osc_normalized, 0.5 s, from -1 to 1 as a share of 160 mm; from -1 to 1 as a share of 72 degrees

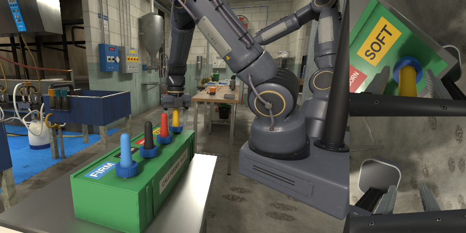R 422 -220 256, 0 0 -100, 41 -91 0, 42. L 434 230 152, 0 -1 -100, -38 -92 1, 65. Base. Camera -215 736 382, 77 -59 -23, -61 -79 0

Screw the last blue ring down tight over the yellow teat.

[0.000, -0.002, 0.000, 0.000, 0.000, 0.000, 0.24, 0.000, -0.001, -0.002, 0.000, 0.009, 0.809, -0.18, 0.000, 0.000, 0.000]
